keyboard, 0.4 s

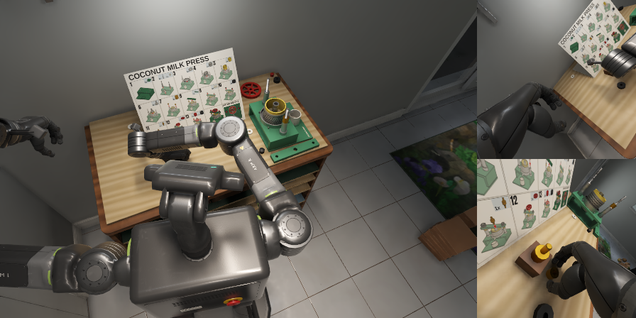R -227 939 616, 0 100 0, 84 0 54, 36, tips 15 21 124, 24 72 125, 7 72 125, -10 40 66, -22 40 59. L -509 659 477, 1 100 0, 1 0 -100, 28, tips 15 -25 125, 24 -68 126, 6 -68 125, -10 -40 66, -22 -39 59. Base. Camera 977, 1 83 55, 100 -1 0

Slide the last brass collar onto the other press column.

R> a1 f5
